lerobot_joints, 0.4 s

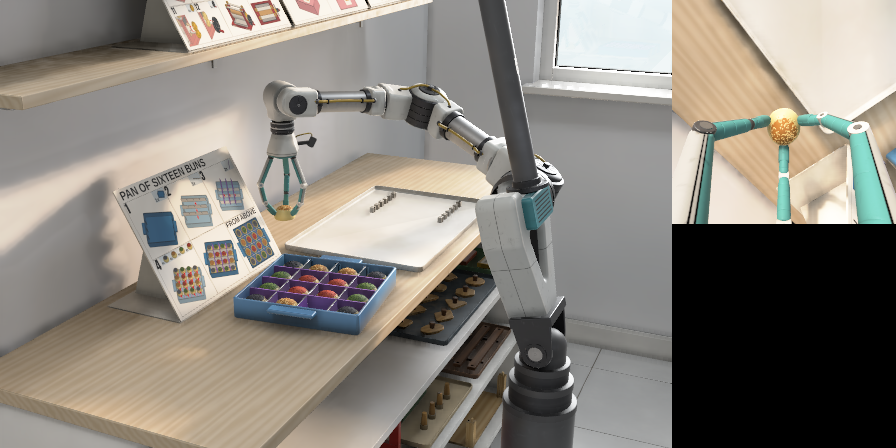R joints 127 26 -99 81 110 -94 -59, 720 -121 76, 0 0 -100, -38 93 0, 41, tips 0 -27 199, 23 13 199, -23 13 199. Torso joints 171. Base. Camera -424 1849 821, 43 -84 -33, -89 -45 0
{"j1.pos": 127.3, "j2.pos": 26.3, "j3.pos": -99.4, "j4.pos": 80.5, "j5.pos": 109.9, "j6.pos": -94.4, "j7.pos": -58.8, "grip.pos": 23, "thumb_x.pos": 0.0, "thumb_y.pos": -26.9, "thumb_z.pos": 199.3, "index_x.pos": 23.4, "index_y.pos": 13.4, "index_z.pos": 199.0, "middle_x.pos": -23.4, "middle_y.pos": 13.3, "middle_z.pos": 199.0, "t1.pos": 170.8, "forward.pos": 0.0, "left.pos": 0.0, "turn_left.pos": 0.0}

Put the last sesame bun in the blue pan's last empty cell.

{"j1.pos": 131.0, "j2.pos": 25.4, "j3.pos": -98.5, "j4.pos": 93.3, "j5.pos": 113.9, "j6.pos": -92.0, "j7.pos": -45.6, "grip.pos": 15, "thumb_x.pos": 0.0, "thumb_y.pos": -21.0, "thumb_z.pos": 198.0, "index_x.pos": 15.7, "index_y.pos": 9.3, "index_z.pos": 197.1, "middle_x.pos": -16.1, "middle_y.pos": 8.7, "middle_z.pos": 196.7, "t1.pos": 169.9, "forward.pos": -0.1, "left.pos": 0.0, "turn_left.pos": 0.0}
